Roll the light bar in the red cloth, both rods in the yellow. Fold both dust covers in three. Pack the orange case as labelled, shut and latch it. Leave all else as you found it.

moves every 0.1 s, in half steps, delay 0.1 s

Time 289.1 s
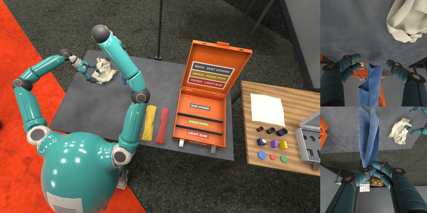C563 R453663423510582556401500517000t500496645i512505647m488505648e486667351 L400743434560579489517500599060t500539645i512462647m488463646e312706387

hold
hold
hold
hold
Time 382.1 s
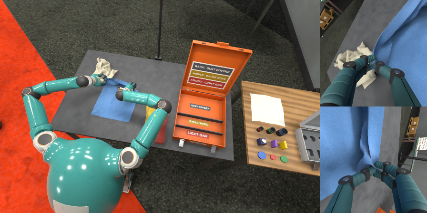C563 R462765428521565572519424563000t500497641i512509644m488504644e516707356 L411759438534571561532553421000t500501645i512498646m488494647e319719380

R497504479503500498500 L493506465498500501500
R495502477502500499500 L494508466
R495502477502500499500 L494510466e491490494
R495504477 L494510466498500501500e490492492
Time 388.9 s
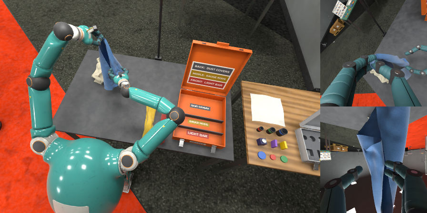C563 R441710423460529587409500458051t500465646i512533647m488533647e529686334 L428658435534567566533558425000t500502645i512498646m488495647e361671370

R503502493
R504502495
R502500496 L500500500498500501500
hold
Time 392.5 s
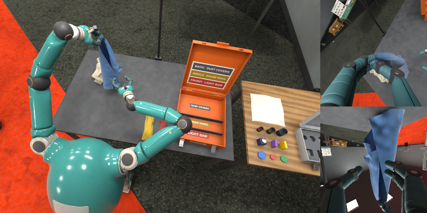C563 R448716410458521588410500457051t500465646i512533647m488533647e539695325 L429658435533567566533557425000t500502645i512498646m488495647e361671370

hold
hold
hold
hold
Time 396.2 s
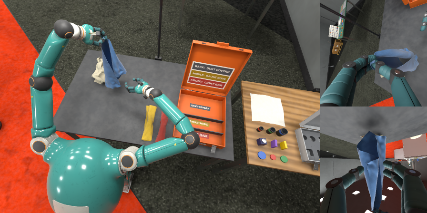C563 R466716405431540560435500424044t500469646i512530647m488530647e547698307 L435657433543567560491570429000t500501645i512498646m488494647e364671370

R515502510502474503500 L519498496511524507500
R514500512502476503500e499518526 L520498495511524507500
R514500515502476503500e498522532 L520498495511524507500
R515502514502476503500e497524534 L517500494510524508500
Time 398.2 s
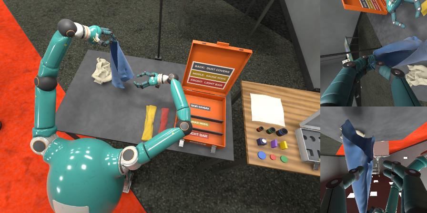C563 R475718412408534520479500402044t500469646i512530647m488530647e543711328 L447656429561563549451578461000t500501645i512498646m488494647e368673372

hold
hold
hold
hold
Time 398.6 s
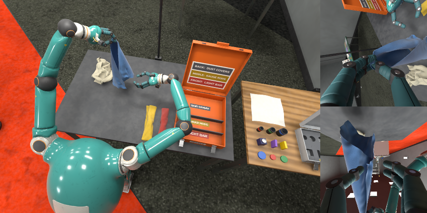C563 R475718412408534520479500402044t500469646i512530647m488530647e543711328 L447656429561563549451578461000t500501645i512498646m488494647e368673372

hold
hold
hold
hold
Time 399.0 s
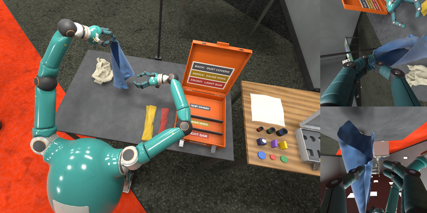C563 R475718412408534520479500402044t500469646i512530647m488530647e543711328 L447656429561563549451578461000t500501645i512498646m488494647e368673372

hold
hold
hold
hold
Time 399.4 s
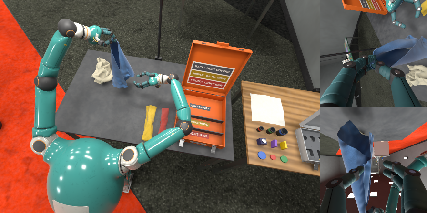C563 R475718412408534520479500402044t500469646i512530647m488530647e543711328 L447656429561563549451578461000t500501645i512498646m488494647e368673372

hold
hold
hold
hold
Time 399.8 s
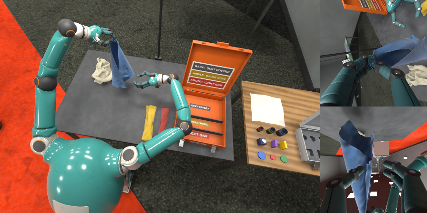C563 R475718412408534520479500402044t500469646i512530647m488530647e543711328 L447656429561563549451578461000t500501645i512498646m488494647e368673372

hold
hold
hold
hold
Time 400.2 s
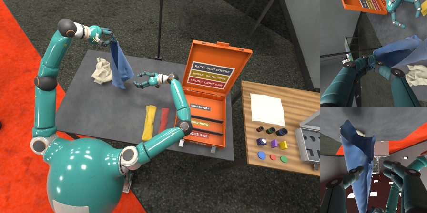C563 R475718412408534520479500402044t500469646i512530647m488530647e543711328 L447656429561563549451578461000t500501645i512498646m488494647e368673372

hold
hold
hold
hold
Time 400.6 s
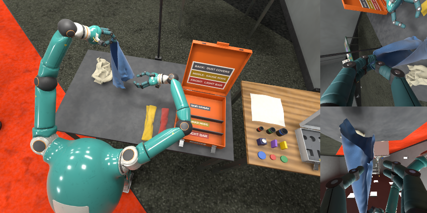C563 R475718412408534520479500402044t500469646i512530647m488530647e543711328 L447656429561563549451578461000t500501645i512498646m488494647e368673372

hold
hold
hold
hold
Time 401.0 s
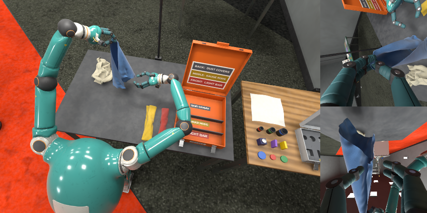C563 R475718412408534520479500402044t500469646i512530647m488530647e543711328 L447656429561563549451578461000t500501645i512498646m488494647e368673372

hold
hold
hold
hold
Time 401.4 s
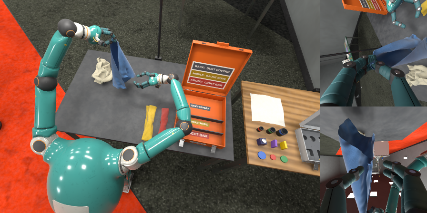C563 R475718412408534520479500402044t500469646i512530647m488530647e543711328 L447656429561563549451578461000t500501645i512498646m488494647e368673372

hold
hold
hold
hold
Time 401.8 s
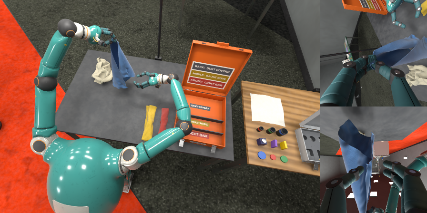C563 R475718412408534520479500402044t500469646i512530647m488530647e543711328 L447656429561563549451578461000t500501645i512498646m488494647e368673372

hold
hold
hold
hold
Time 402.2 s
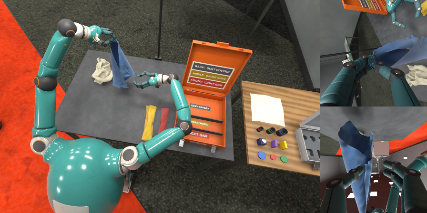C563 R475718412408534520479500402044t500469646i512530647m488530647e543711328 L447656429561563549451578461000t500501645i512498646m488494647e368673372

hold
hold
hold
hold
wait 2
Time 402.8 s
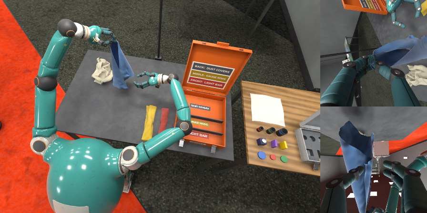C563 R475718412408534520479500402044t500469646i512530647m488530647e543711328 L447656429561563549451578461000t500501645i512498646m488494647e368673372

hold
hold
hold
hold
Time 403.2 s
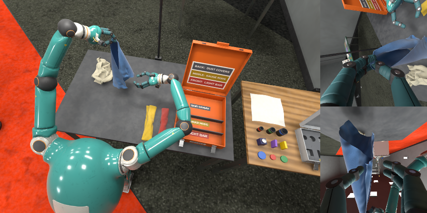C563 R475718412408534520479500402044t500469646i512530647m488530647e543711328 L447656429561563549451578461000t500501645i512498646m488494647e368673372

hold
hold
hold
hold
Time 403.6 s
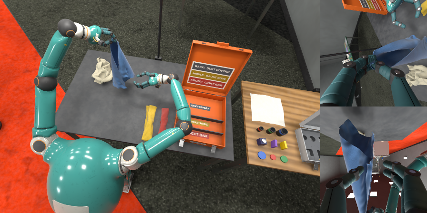C563 R475718412408534520479500402044t500469646i512530647m488530647e543711328 L447656429561563549451578461000t500501645i512498646m488494647e368673372

hold
hold
hold
hold
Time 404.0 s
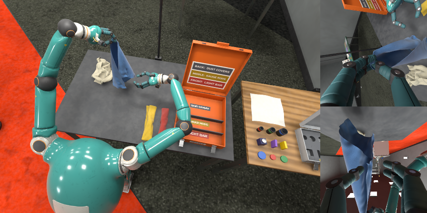C563 R475718412408534520479500402044t500469646i512530647m488530647e543711328 L447656429561563549451578461000t500501645i512498646m488494647e368673372

hold
hold
hold
hold
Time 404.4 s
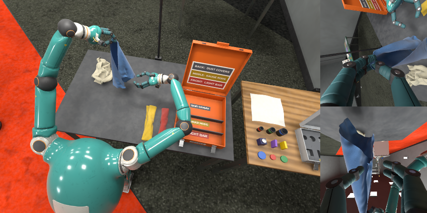C563 R475718412408534520479500402044t500469646i512530647m488530647e543711328 L447656429561563549451578461000t500501645i512498646m488494647e368673372

hold
hold
hold
R488500507499498498500t500501500i500499500
R474498516499494498500t500508498i500494499m500494499e485516533
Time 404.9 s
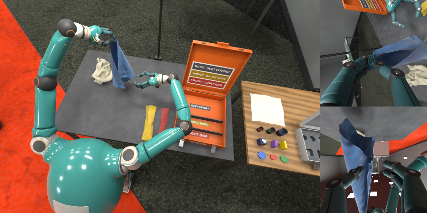C563 R475718412408534520479500402044t500469646i512530647m488530647e543711329 L447656429561563549451578461000t500501645i512498646m488494647e368673372

R467498520499492498500t500503500i500497500m500497500e480524540
R467500520500494500500t500508498i500494499m500494499e479518538
R468498517500494500500t500515495i500488497m500488497e480518536
R469498514500494500500t500499501i500500501m500500501e480518533
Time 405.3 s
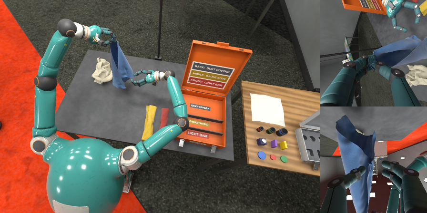C563 R468718416407535515485500401032t500476644i512525646m488525646e538716337 L447657430561563549450578461000t500501645i512498646m488494647e368674371

R472500512t500494502i500504501m500503501e484512524 L500498500502500499500
R473502509e487512517
R474500507e489512513
R473502505i500501500e491510512
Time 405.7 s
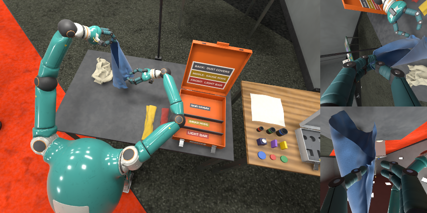C563 R462718418407535513487500401035t500474645i512525646m488525646e535718342 L447656430561563549451578461000t500501645i512498646m488494647e368674372

R474504504e491512512
R477504505e491512512
R486502504
hold
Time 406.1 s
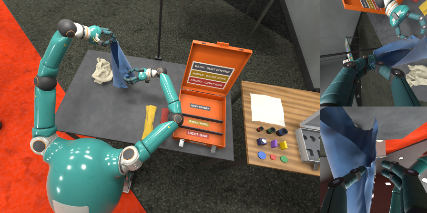C563 R457718419407534512487500401036t500473645i512526646m488526646e534720344 L447656430561562549451578461000t500501645i512498646m488494647e367673372

hold
hold
hold
R500500500
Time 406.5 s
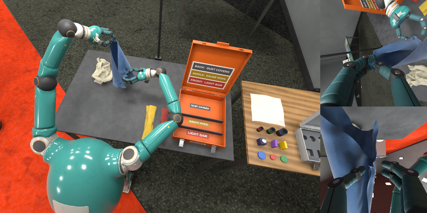C563 R456718419407534513487500401036t500473645i512526646m488526646e534720344 L447656430561563549451578461000t500501645i512498646m488494647e368674372

hold
hold
hold
hold
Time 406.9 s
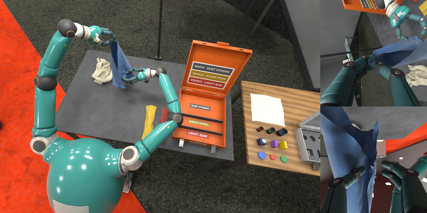C563 R456718419407534513487500401036t500473645i512526646m488526646e534720344 L447656430561563549451578461000t500501645i512498646m488494647e368674372

hold
hold
hold
hold
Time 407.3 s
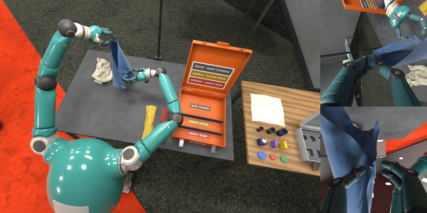C563 R456718419407534513487500401036t500473645i512526646m488526646e534720344 L447656430561563549451578461000t500501645i512498646m488494647e368674372

hold
hold
hold
hold
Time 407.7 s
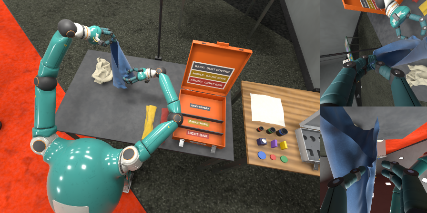C563 R456718419407534513487500401036t500473645i512526646m488526646e534720344 L447656430561563549451578461000t500501645i512498646m488494647e368674372

hold
hold
hold
hold
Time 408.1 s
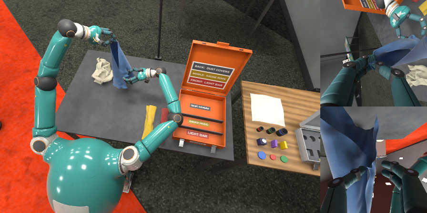C563 R456718419407534513487500401036t500473645i512526646m488526646e534720344 L447656430561563549451578461000t500501645i512498646m488494647e368674372

hold
hold
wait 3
R497500502t500505500i500495500m500496500
R494500501e495506508
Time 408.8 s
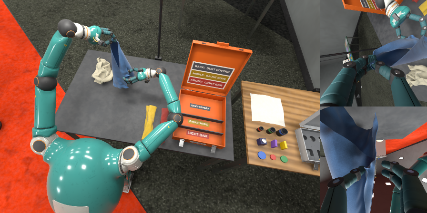C563 R456718419407534513487500401036t500473645i512526646m488526646e534720344 L447656430561563549451578461000t500501645i512498646m488494647e368674372

R494500501m500496500e495508508
Rt500505500i500495500m500496500
Rt500504500i500495500m500496500
Rt500505500i500495500m500496500
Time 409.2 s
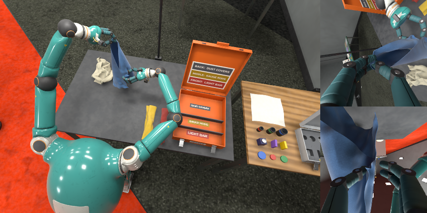C563 R455718420407534512487500401026t500478645i512521646m488522646e533722345 L447656430561563549451578461000t500501645i512498646m488494647e368674372

Rt500505500i500495500m500496500
Rt500504500i500495500m500496500
Rt500504500i500495500m500496500
Rt500504500i500495500m500496500
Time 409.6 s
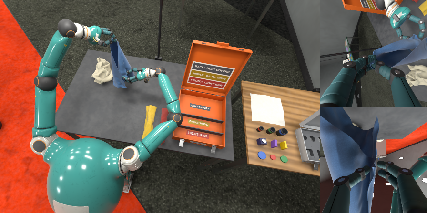C563 R455718420407534513487500401013t500485645i512514647m488516646e533721345 L447656430561563549451578461000t500501645i512498646m488494647e368674372

Rt500504500i500495500m500496500
Rt500504500i500495500m500496500
Rt500504500i500495500m500496500
Rt500505500i500495500m500496500
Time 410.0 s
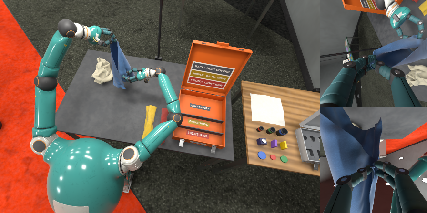C563 R455718420407534513487500401004t500489645i512509647m488512646e533721345 L447656430561563549451578461000t500501645i512498646m488494647e368674372

Ri500495500m500495500
Rt500505500i500495500m500495500
Rt500505500i500494500m500495500
Rt500506500m500495500
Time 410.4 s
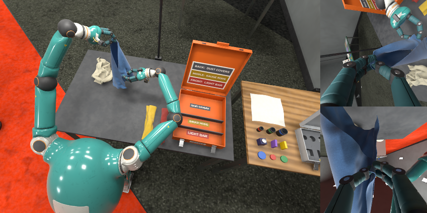C563 R455718420407534513487500401000t500493646i512506647m488508647e533721345 L447656430561563549451578461000t500501645i512498646m488494647e368674372

Rt500501499m500494499
Rt500503499i500495498m500496500
Rt500512494i500489494m500492496
Rt500523488i500481490m500485492
